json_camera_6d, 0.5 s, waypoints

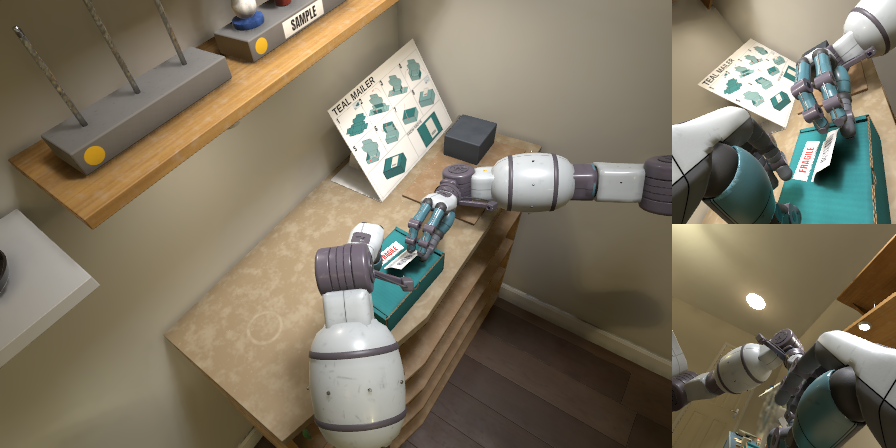R 190 57 910, -42 89 -19, -42 -37 -83, 27, tips 21 34 153, 30 81 155, 6 82 154. L 76 91 897, 11 52 85, -13 85 -50, 30, tips 21 -33 154, 29 -83 155, 6 -83 154. Base. Camera 1722, -14 -66 -74
{"right": {"position": [0.190, 0.057, 0.910], "rotation": [0.806, 0.266, -0.529, -0.421, -0.373, -0.827], "gripper": 0.027, "thumb": [0.021, 0.034, 0.153], "index": [0.030, 0.081, 0.155], "middle": [0.006, 0.082, 0.154]}, "left": {"position": [0.076, 0.091, 0.897], "rotation": [0.984, 0.056, -0.167, -0.134, 0.853, -0.504], "gripper": 0.030, "thumb": [0.021, -0.033, 0.154], "index": [0.029, -0.083, 0.155], "middle": [0.006, -0.083, 0.154]}, "base": [0.000, 0.000, 0.000]}

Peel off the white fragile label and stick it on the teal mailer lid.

{"right": {"position": [0.190, 0.057, 0.911], "rotation": [0.806, 0.266, -0.529, -0.420, -0.373, -0.827], "gripper": 0.026, "thumb": [0.021, 0.035, 0.153], "index": [0.030, 0.082, 0.155], "middle": [0.006, 0.082, 0.155]}, "left": {"position": [0.088, 0.106, 0.873], "rotation": [0.990, -0.138, 0.036, 0.142, 0.943, -0.302], "gripper": 0.030, "thumb": [0.021, -0.033, 0.154], "index": [0.029, -0.083, 0.155], "middle": [0.006, -0.083, 0.154]}, "base": [0.000, 0.000, 0.000]}
